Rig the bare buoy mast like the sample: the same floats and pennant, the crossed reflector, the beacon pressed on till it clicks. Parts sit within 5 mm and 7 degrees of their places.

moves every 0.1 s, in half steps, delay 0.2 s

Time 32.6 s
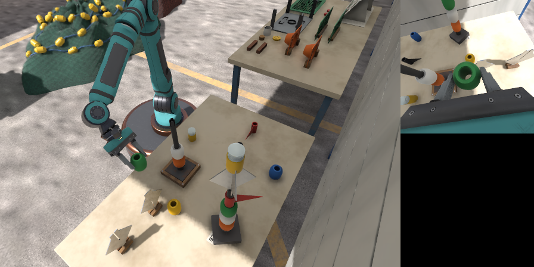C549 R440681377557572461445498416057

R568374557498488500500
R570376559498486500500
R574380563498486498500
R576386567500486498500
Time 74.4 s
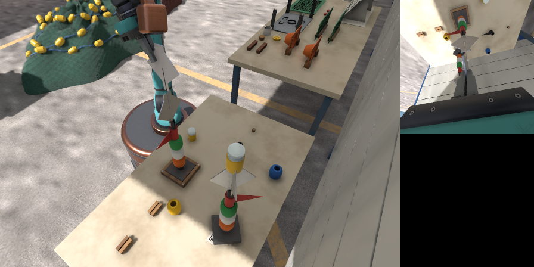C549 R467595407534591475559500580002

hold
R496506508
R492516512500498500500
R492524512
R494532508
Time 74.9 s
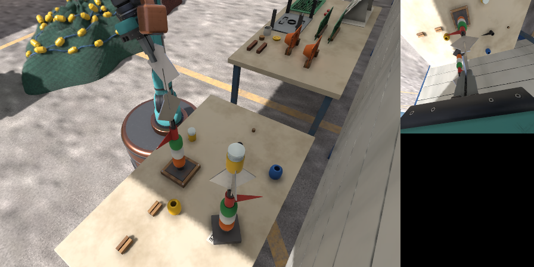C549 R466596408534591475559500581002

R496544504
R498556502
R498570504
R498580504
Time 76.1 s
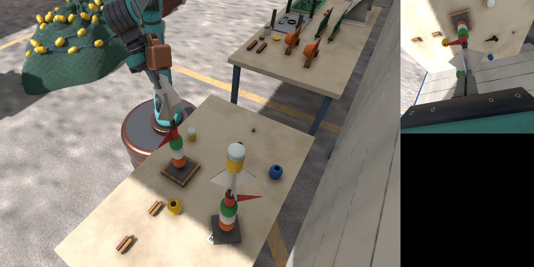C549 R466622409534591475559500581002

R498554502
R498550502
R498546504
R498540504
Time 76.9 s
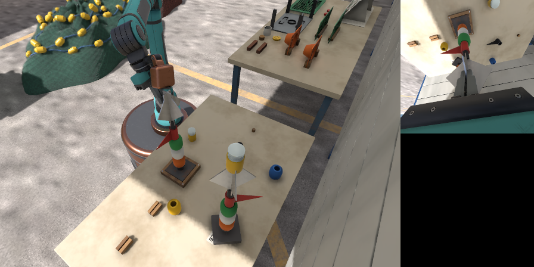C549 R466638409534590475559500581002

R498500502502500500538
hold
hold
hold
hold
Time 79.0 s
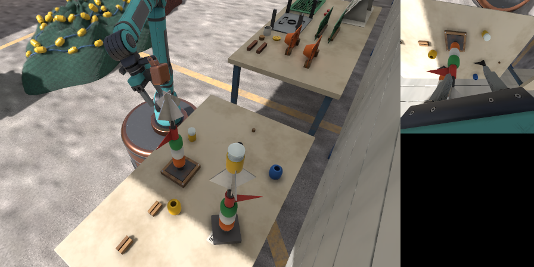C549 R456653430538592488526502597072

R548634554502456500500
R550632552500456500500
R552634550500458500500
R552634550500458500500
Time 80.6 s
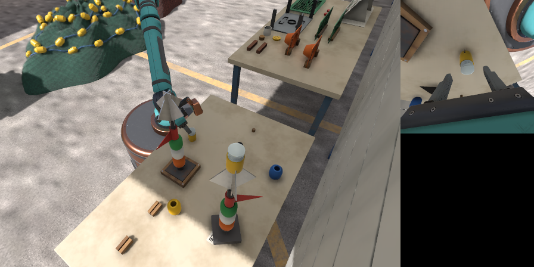C549 R479719453533593516457500590072

hold
R506518504
R514540509
R522562511
R526572513
R524570513
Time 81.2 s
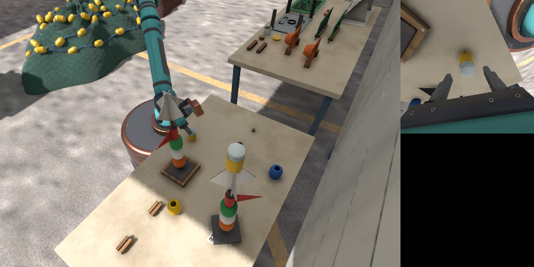C549 R480722453533593516457500590072

R522562513
R518552511
R514542509
R508528506
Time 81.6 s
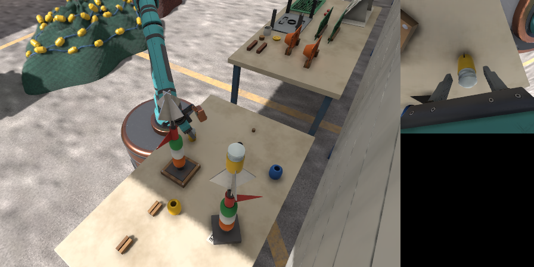C549 R484733455533593516457500590072

hold
hold
R500500502
hold
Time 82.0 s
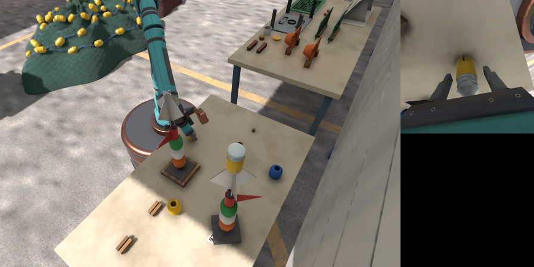C549 R486737456533593516457500590072

R500498502500500498460
R500498502500500498460
R500498500500500500460
hold
R498498500500500500460
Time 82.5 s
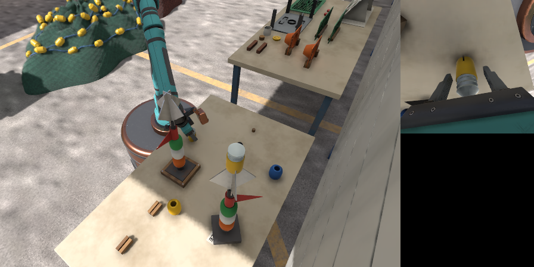C549 R486737456534593516457500590072

R498498502500500500460
R498498502500500500490
R500498502500500500490
R500498502500500500490
hold
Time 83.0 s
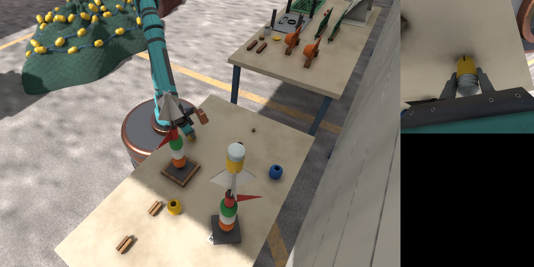C549 R486738456534593516457500590042

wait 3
R498470500500502500500
R500440498500506500500
R500402492498514500500
R502376488498520498500
R503358482496526498500
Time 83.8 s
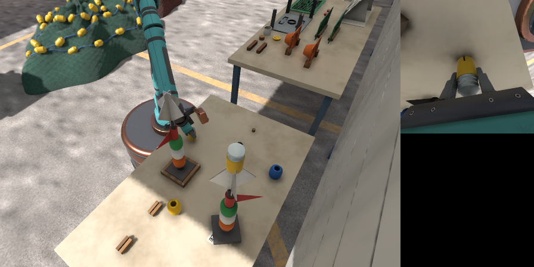C549 R486735456534593516458499591042

R503350478496530498500
R503346474496532498500
R503346472498534498500
R501346470498534498500
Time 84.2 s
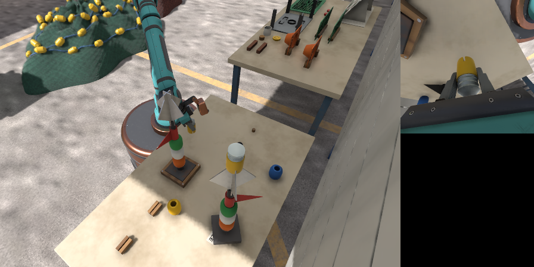C549 R486715453536593511469501595042

R501348468498532498500
R499348466498532498500
R499348466498532498500
R497348464498532498500
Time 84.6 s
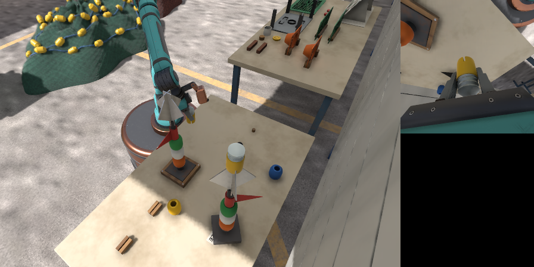C549 R487692449538593503487502599042

R495348464500532498500
R493348462500532498500
R492350460500530498500
R490350458500530498500
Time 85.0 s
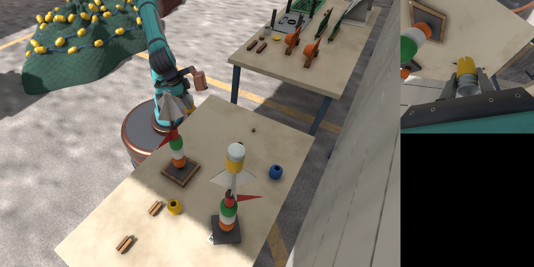C549 R487669443538592496503503600042

R488352456502530498500
R484352451502530498500
R480356447502528498500
R476358441502528498500
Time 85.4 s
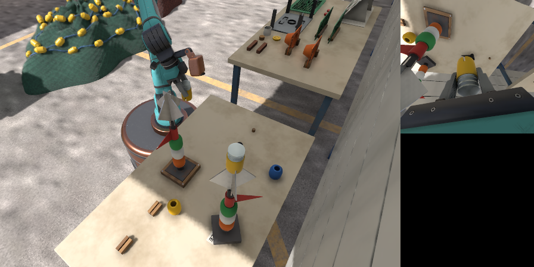C549 R486647437538592490520502598042

R473364433502528498500
R467372423502530500500
R461384410502530500500
R452412396502532502500
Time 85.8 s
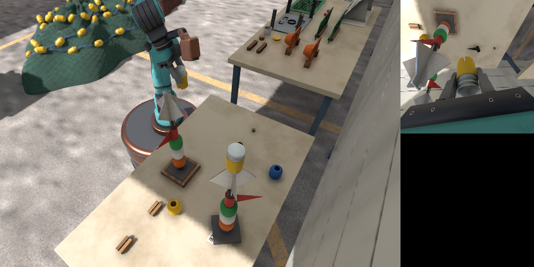C549 R483625428537592486534501594042

R448442390502532502500
R454482404502528502500
R465510429502522502500
R478518459500514502500
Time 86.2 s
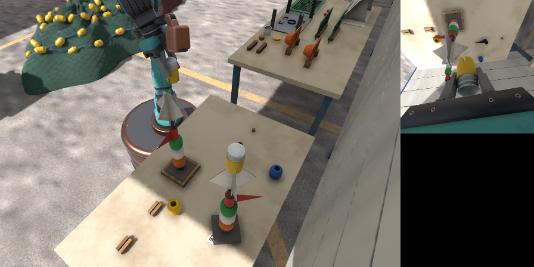C549 R476610413534592481549500587042

hold
hold
hold
hold
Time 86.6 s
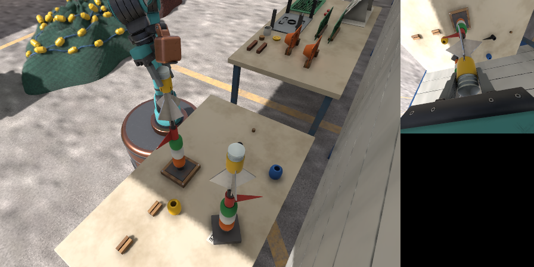C549 R472612404531593479557499582042

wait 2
R498504504500498500500
R498510506500494500500
R498518506
R498520506
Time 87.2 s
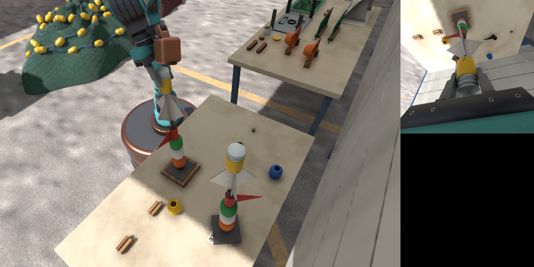C549 R472612404531593479558500582042

R498522504
R498522504
R500524502
R500524502
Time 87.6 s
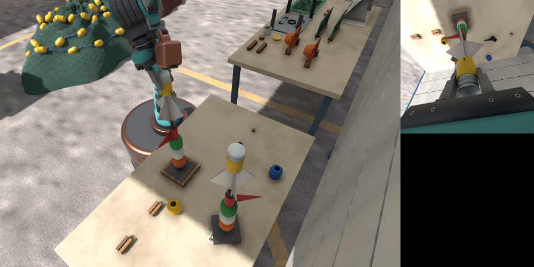C549 R472616404531593480556500583042

R500522502
R500520502
R500522502
R500528500
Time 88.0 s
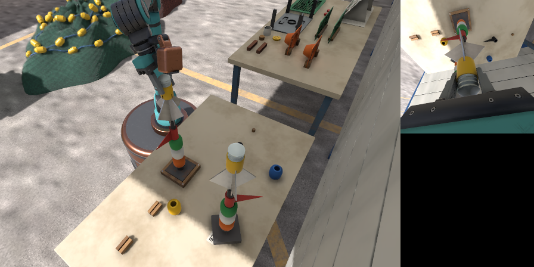C549 R472619404531593480555500583042

hold
hold
hold
hold
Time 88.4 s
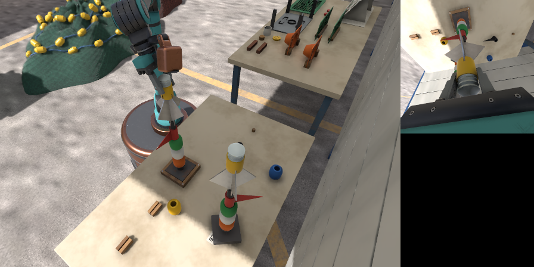C549 R472620405532592478556500583042

R500514498
R498502498
R498500498
R498500500502500502530
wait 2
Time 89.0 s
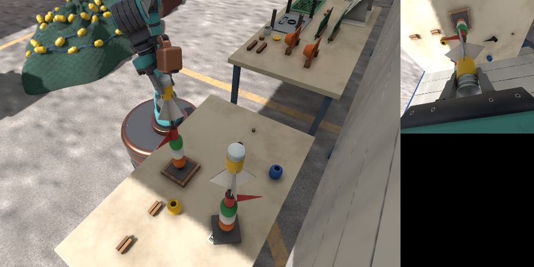C549 R472620404532593479556500583042

hold
R496492504
R490472508
R481448513
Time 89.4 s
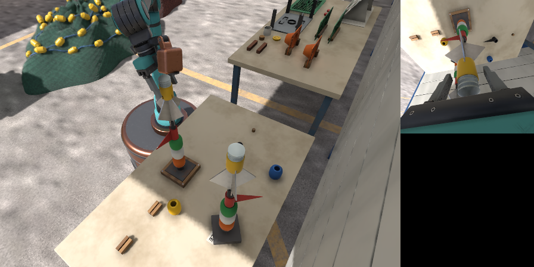C549 R472620404531593480556500583072

R473424519
R469410523
R465398525
R463392525
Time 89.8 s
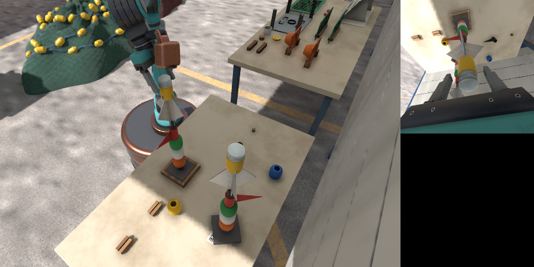C549 R470614405531593480556500583072

R465398525
R469414521
R479442515
hold
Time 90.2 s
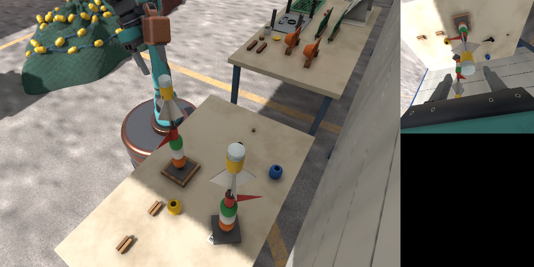C549 R465599409531593479556500583072

hold
hold
hold
hold
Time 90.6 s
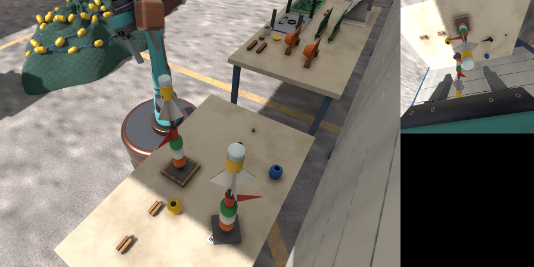C549 R463592410531593479556500583072

hold
hold
hold
hold
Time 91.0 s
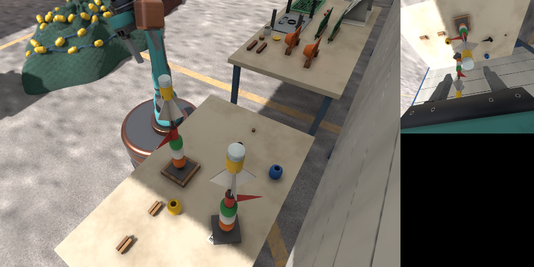C549 R463592410531593480556500583072

hold
hold
hold
hold
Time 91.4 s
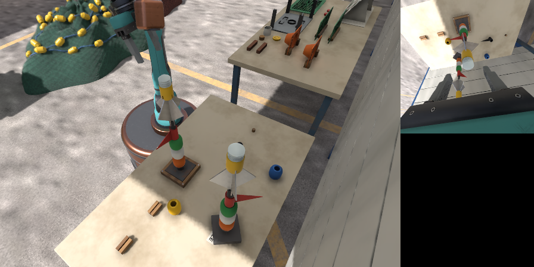C549 R463592410531593480556500583072

done
